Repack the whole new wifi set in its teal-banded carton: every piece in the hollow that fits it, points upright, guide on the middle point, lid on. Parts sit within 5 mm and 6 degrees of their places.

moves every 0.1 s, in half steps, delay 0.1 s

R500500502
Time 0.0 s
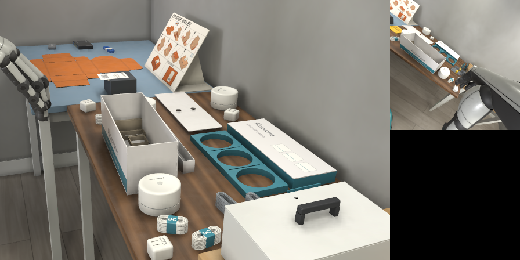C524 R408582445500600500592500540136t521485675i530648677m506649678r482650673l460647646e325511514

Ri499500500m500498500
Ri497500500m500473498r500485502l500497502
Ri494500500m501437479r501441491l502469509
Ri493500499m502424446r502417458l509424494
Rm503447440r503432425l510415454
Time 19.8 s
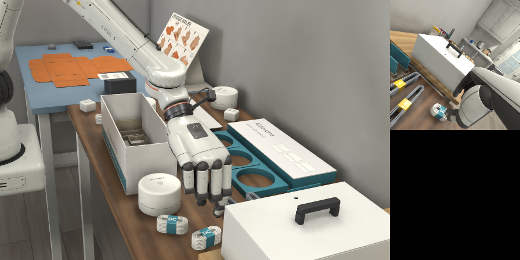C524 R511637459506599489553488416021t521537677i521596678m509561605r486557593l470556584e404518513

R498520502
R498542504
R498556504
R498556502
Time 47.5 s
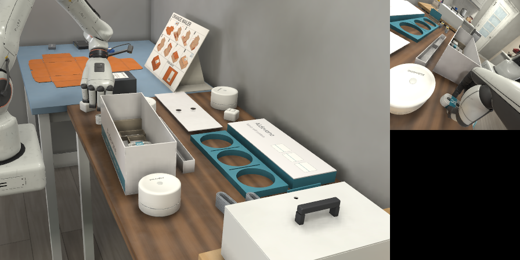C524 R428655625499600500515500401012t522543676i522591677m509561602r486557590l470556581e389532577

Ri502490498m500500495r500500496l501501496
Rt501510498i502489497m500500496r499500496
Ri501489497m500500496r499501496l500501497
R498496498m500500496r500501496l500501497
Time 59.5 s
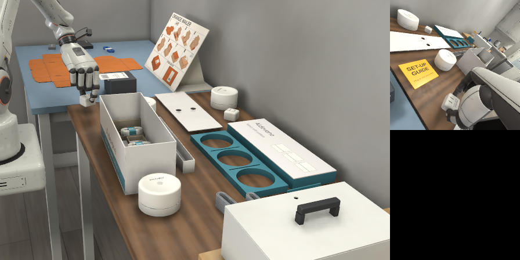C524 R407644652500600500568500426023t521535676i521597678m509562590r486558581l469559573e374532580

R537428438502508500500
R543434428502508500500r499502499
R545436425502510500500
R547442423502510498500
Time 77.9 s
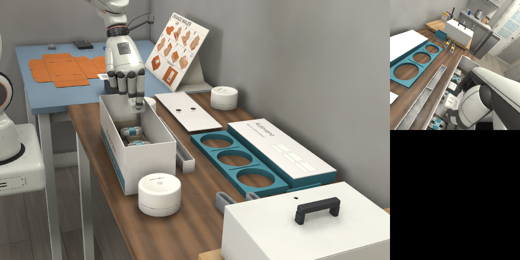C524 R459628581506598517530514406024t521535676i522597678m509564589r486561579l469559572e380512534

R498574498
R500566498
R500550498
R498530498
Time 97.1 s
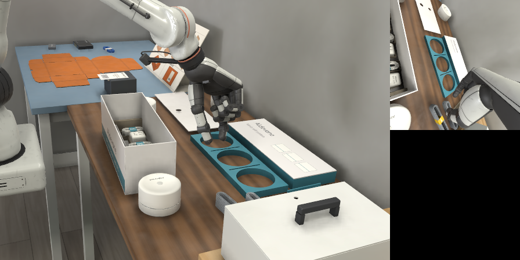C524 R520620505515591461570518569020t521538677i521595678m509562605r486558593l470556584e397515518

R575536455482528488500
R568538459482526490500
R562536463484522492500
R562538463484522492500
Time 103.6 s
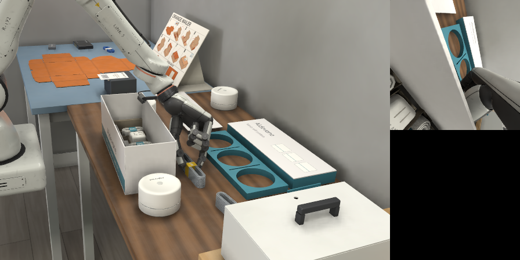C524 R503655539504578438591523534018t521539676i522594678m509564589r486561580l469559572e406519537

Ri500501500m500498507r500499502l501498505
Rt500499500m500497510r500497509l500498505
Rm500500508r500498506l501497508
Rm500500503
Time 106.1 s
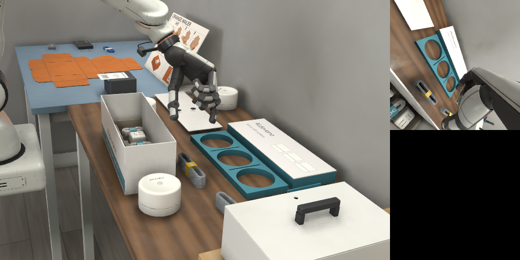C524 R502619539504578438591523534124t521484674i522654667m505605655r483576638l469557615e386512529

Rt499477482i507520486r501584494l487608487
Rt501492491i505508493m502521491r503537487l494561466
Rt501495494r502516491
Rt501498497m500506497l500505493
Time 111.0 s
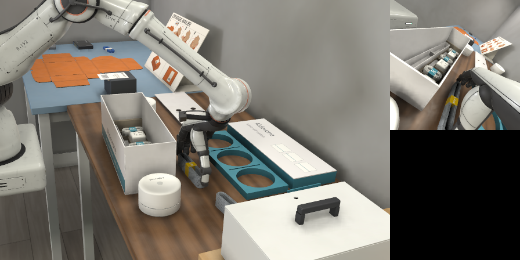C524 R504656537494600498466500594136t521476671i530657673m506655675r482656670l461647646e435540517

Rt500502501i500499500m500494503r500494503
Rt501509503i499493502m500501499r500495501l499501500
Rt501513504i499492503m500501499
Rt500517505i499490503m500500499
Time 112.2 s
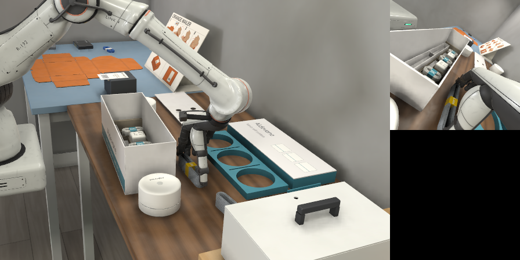C524 R504656537493600499466499594136t521479673i530654675m506650677r483647673l460645647e436540517

R498500498
hold
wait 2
R498498500
hold
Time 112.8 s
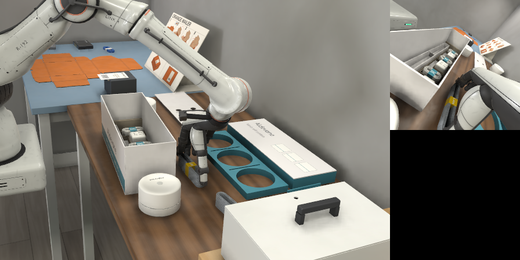C524 R504655537493600499466499594136t521479673i530653675m506650677r483647673l460645647e435540517

hold
R498484500
R498468500500500500500
R498444500
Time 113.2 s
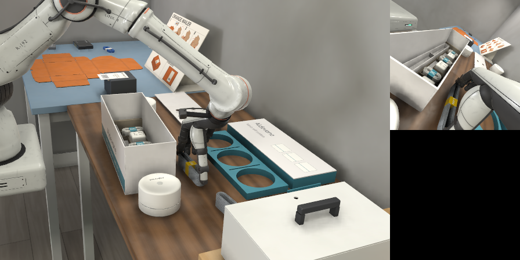C524 R504652537494600498466499594136t521479673i531653675m506650677r483647673l460645647e434538517

R496426500
R494410500
R490402500500500502500
R484400500498502504500t502514504i499494502
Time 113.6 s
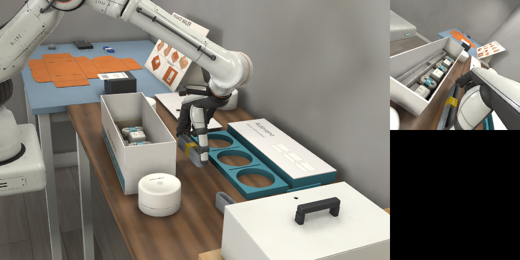C524 R503634537494600499466499594136t521479673i531652675m506650677r483647673l460645647e427532517

R476408502498502506500
R454422503496502508500
R428442505496504512500
R408468505494506516500
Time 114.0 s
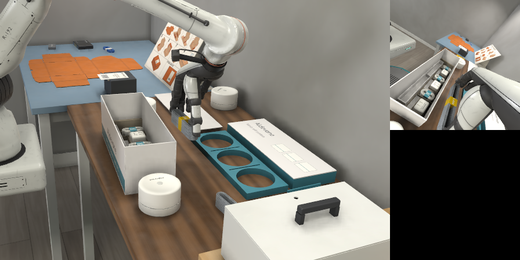C524 R493617538489599496468500595136t522478673i530652675m506650677r483647673l460645647e417524518

R404490503494506516500
R402500503494506516500
R408500503496506516500
R428500503496504514500
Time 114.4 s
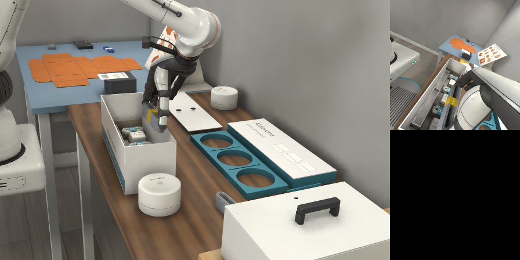C524 R472616538479598493472501596136t522478673i530652675m506650677r483647673l460645647e403517520

R452500501498502510500
R474500502
R486500500500502504500t500515504
R494500500
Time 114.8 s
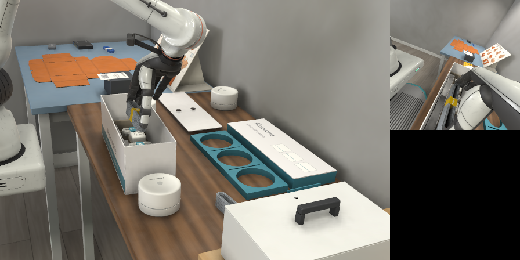C524 R465616539475597492474501596136t522478673i530652675m506650677r483647673l460645647e399515520

R496500500500500504500
hold
hold
hold
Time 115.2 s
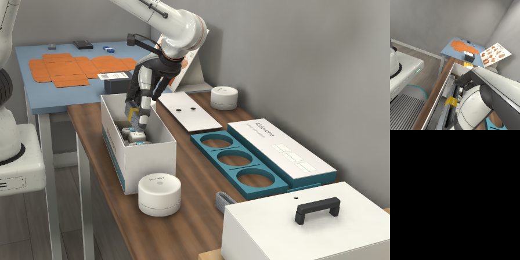C524 R464616539474596492474501596136t521479673i530653675m506650677r483647673l460645647e400516520

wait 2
R482504494500502498500
R468510492502502498500
R466520492504502498500
R476532492502502498500
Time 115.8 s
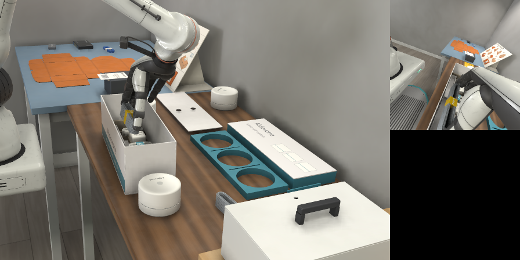C524 R460619537475597494475500597136t521479673i530653675m506650677r483647673l460645647e396514520

R486556496
R496574500
R498580500
R500574498
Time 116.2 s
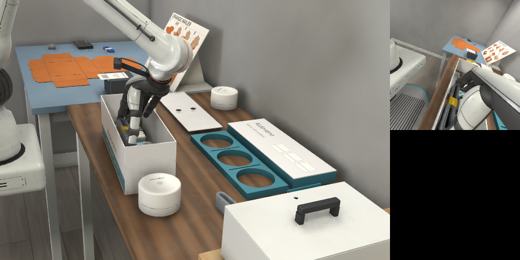C524 R458634537474596494476500597136t521479673i530653675m506650677r483647673l460645647e402517519

R498556500
R498538500
R498524500
R500516500
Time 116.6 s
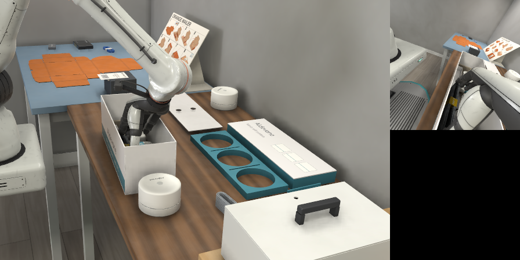C524 R458644537474596494475500597136t521479673i530653675m506650677r483647673l460645647e407519518

R504510500
R506502502
R504500502502500494500
R498500500504500490500t500516504i500495501
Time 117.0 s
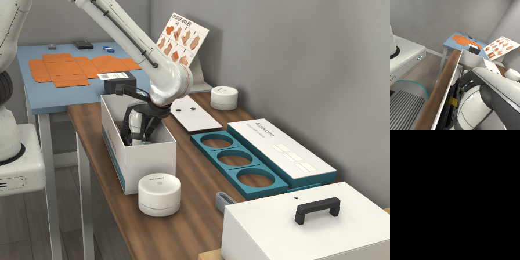C524 R459645537476597494475500597136t521479673i530653675m506650677r483647673l460645647e408519518

R494500498504500486500
R492502496504500486500
R492502496504500486500
R492502496504500486500
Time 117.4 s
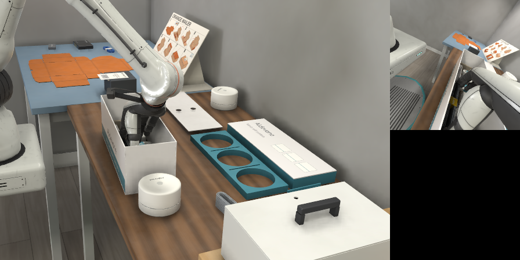C524 R459646537486599497475499597136t521480673i531653675m506650677r483647673l460645647e403517518

R490506498504500486500
R490512498504500488500t501510503i499498501
R494508498504500492500t500503501i500499501
Rt500499500i500501500m500501500r500501500
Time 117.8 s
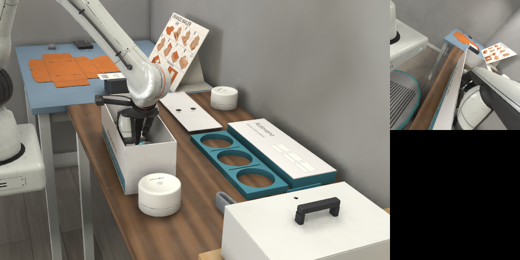C524 R458648537495600501475498597136t521480673i530655675m506650677r483647673l460645647e399515518

Rt500498499i500501500m500502499r500502500l500502499
Rt500499498i500502499m500503498r500503500l500503498
Rt500498498i500502499m500503498r500503500l500503498
Rt500496497i500507496m500506497r500507497l500505497
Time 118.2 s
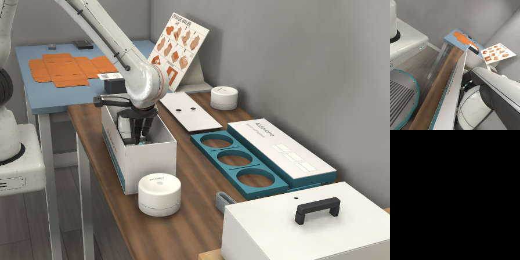C524 R458648537495600501475498597136t521477671i531655675m506653675r482650673l461645647e399515518

Rt500497498i500510494r500509495l499510494
Rt500499499i500509495
Rt501501501i500501498
Ri500500499m500501500
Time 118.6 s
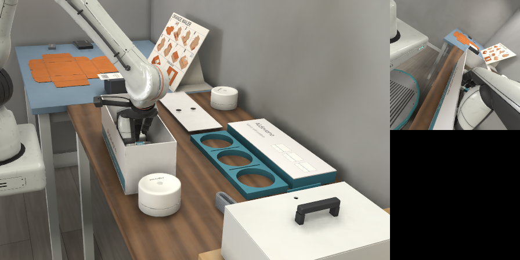C524 R457648537495600501475498597136t521474669i530657673m506657673r482659668l460654642e399515518

Ri500501498l500502498
Ri500504497
Ri500505496
Rl499505497
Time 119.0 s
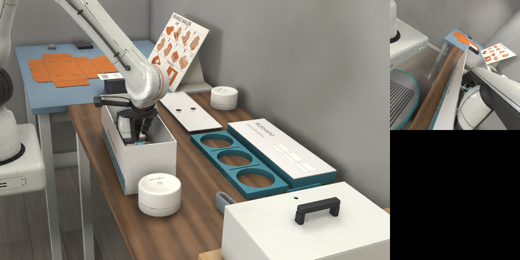C524 R457648537495600501475498597136t522475670i530655674m506658673r482659668l461651643e399515518

R500496500l499505497
R500482500
R500462500
R498438500
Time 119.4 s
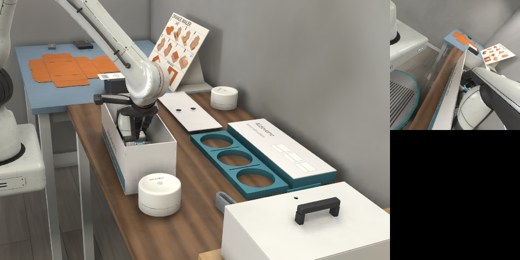C524 R458644537495600501475498597136t522475670i530658671m506658673r482659668l460656640e396515518

R498420500
R500408500
R502406498500502500500
R510416490500512502500
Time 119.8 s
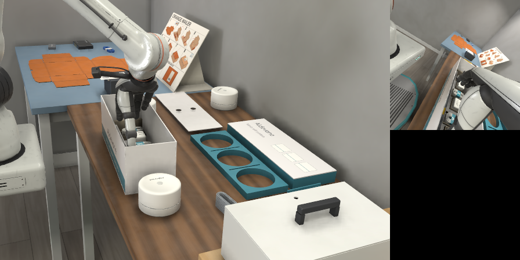C524 R458625537496600501476498597136t522475670i530658671m506658673r482659668l460656640e385512520

R522432482500526502500t500498498i500502499m500503498r500503498l500502498
R540468468500546502500t500495496i500505497m500505496r500505496l500504496
R552502459500562502500i500504497l500504497
R559518455500568502500t500498498
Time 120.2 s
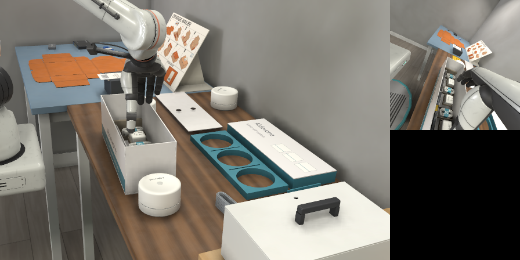C524 R466617531495600503508498600136t522470667i530662669m506662669r482663664l460660636e381511519

R561520453498570500500
R561520453498572498500
R561518453498572496500
R559516453496570496500
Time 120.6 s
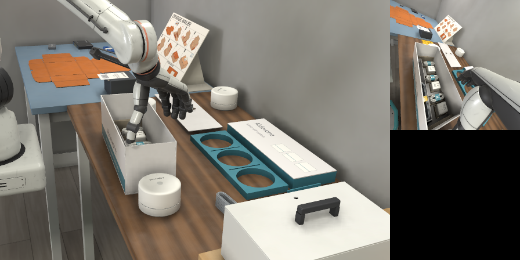C524 R479622521495600505558499582136t522471667i530662668m506663669r482664664l460660636e381511518

R557518453496570496500
R559518455498570496500
R561518455498570496500
R556516459496564496500
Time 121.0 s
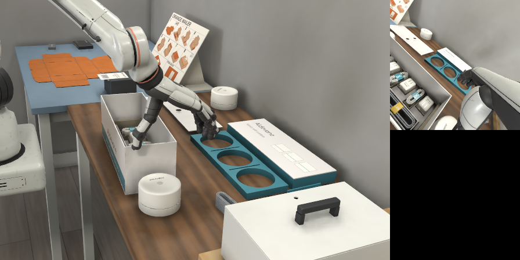C524 R492626511497600507591500542136t522471667i530662668m506663669r482664664l460660636e381511518

R550514461496560496500
R544512467496552496500
R538512472496544496500
R532510476496538496500
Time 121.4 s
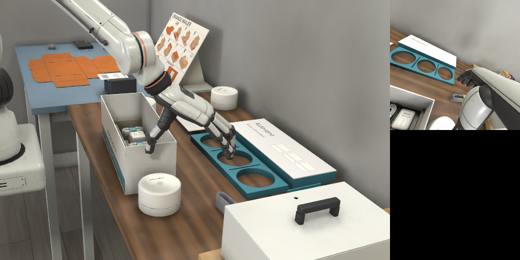C524 R502629503499600506600501502136t522471667i530662668m506663669r482664664l460660636e385512518

R528506480498532498500
R524506482498528498500
R522506484498526498500
R522504486498524498500
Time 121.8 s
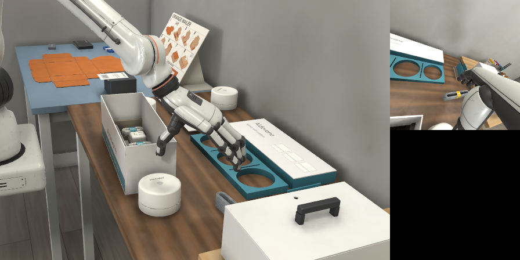C524 R508631499501600506598501479136t522471667i530662668m506663669r482664664l460660636e388512518

R520506486498522498500
R520508486498522500500
R520506486498524500500
R522506482498526500500
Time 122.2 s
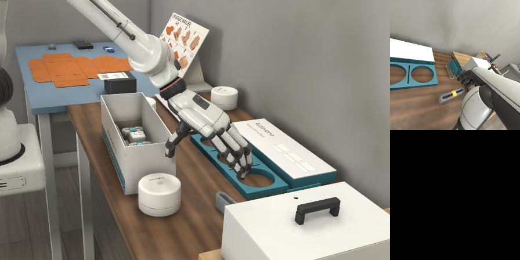C524 R512632496502600506592501462136t522471667i530662668m506663669r482664664l460660636e393513518

R524508480500530498500
R532510476500538500500
R538512472498544500500
R548514465498554500500
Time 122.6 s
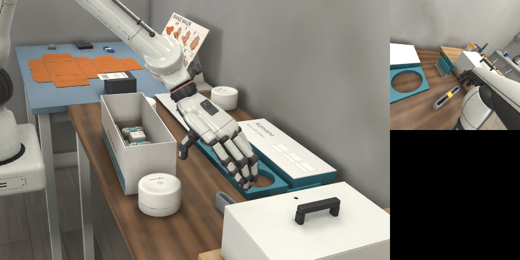C524 R519634491503600505578501438136t522471667i530662668m506663669r482664664l460660636e401516517

R550514463498560500500
R542512468498550500500
R528510480498532500500
R514504488498518498500
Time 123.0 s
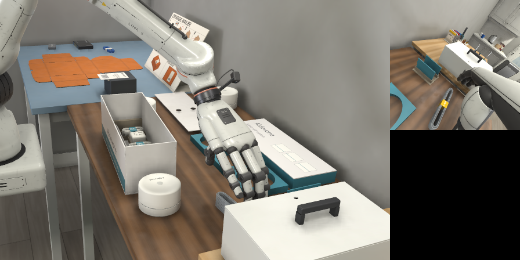C524 R528637484504600504551501414136t522471667i530662668m506663669r482664664l460660636e414523517

R506502494498510498500
hold
hold
R498498500
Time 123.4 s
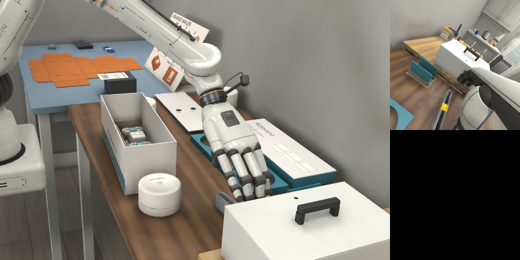C524 R530638483505600503547500412136t522471667i530662668m506663669r482664664l460660636e416524518

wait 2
R498520498
R498542498
R496556500
R498556500
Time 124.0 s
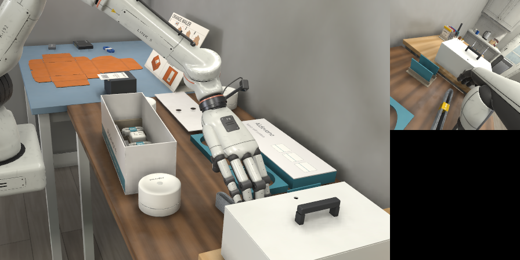C524 R530644483505600503547500412136t522471667i530662668m506663669r482664664l460660636e420526517

R498548500
R498538498
R498528500
R498520500
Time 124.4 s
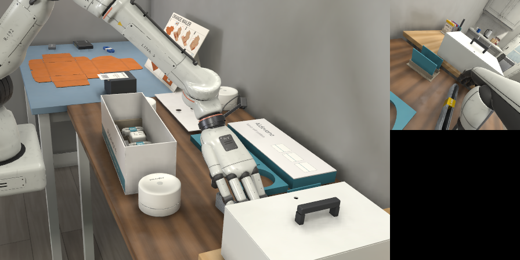C524 R530654483505600503547500412136t522471667i530662668m506663669r482664664l460660636e424529517

R496510500
hold
R498498500
Rt500501502i500498502m500498502r500497502l500496503
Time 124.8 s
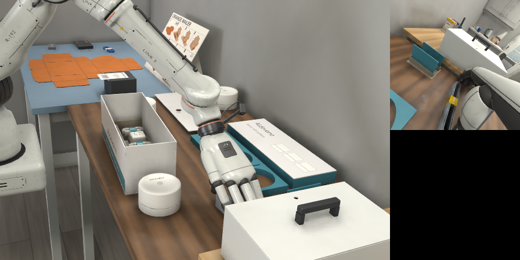C524 R530656483505600503547500412136t522471667i530662668m506663669r482664664l460660636e424530517

Rt500508505i500492505m500492505r500492506l500491507
Rt500511507i500488508m500488508r500488508l500488508
Ri500488507m500488507r500488506l500491506
Rt500498499i500499500m500502499r500496502l500498501
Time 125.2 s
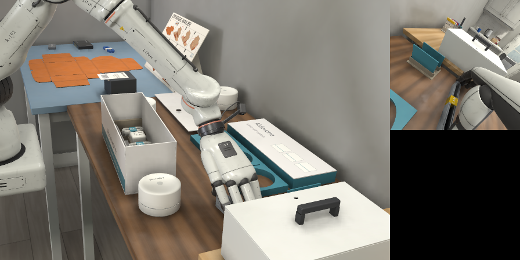C524 R530656483505600503547500412136t521476672i530656674m506652677r482652672l460648645e424529517

Rt501500497i500498499m500505496
Rt500504499i500498499m500504497
Rt500506501i500497499
Rt500506502i500497501m500497501l500500501
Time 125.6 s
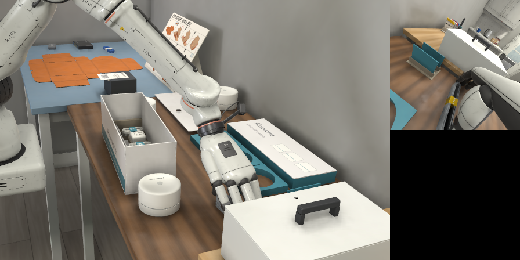C524 R530657483505600503547500412136t521478670i530654673m506656674r482652672l460649644e425530517

R498496500t500505502i499496502r500499501l500499501
hold
Rt500504501i499494502m500499501r500498501l500498501
R498496500t500504501i500493502m500498501r500498500
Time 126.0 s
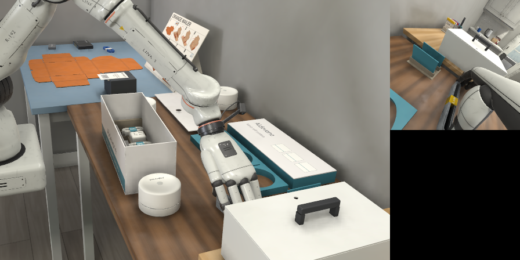C524 R530656483505600503547500412136t522480671i530655673m506653675r482651673l460647646e424529517

hold
hold
R498496500
hold
hold
R498496500
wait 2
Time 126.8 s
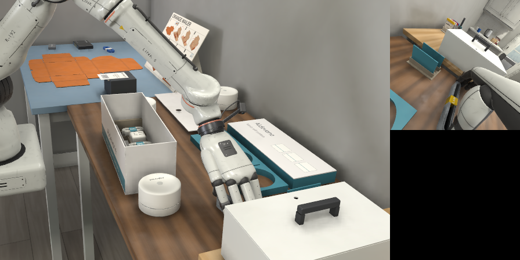C524 R530656483505600503547500412136t522481671i530654673m506652675r483649672l461644647e424529517

hold
R498480500
R498458500
R496432502500498500500
R492418506500494500500
